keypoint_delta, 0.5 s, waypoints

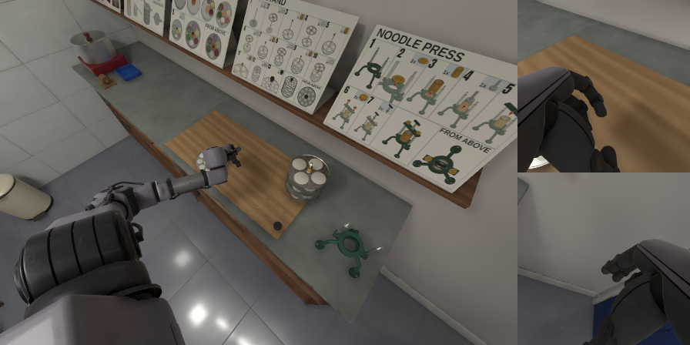R 478 567 -134, 7 99 -10, 89 -1 46, 96, tips 15 -12 123, 26 105 124, 5 106 125, -16 106 122, -40 102 103. L -98 737 556, 44 89 11, 38 -7 -92, 22, tips 15 -21 108, 23 -71 110, 5 -44 74, -11 -40 66, -27 -38 59. Base. Head 56 57. Camera 850, 0 84 55, 100 0 0

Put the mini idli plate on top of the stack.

R500500500500500500500500500t500500500 L345557534499501540467501531t500500500i500500500m500500499r500500500l500499499
